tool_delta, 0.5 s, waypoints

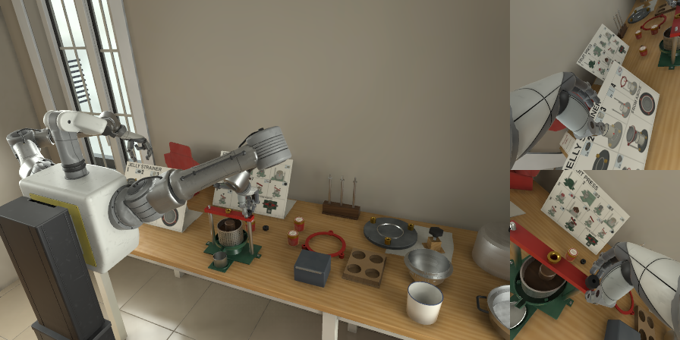R -76 771 1245, 1 100 -2, 37 1 93, 36, tips 14 25 134, 25 77 135, 7 77 135, -11 44 71. L -600 651 1600, 0 100 0, -91 0 -42, 42, tips 14 -22 134, 25 -80 135, 7 -80 135, -11 -43 71. Base. Camera 995, -3 43 90, 100 6 0

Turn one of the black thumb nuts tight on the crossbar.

R499503500498502470488t501503500i500493500m500493500r500500500 L499500501500500500501t500501500m500500500r500499500 B500500500
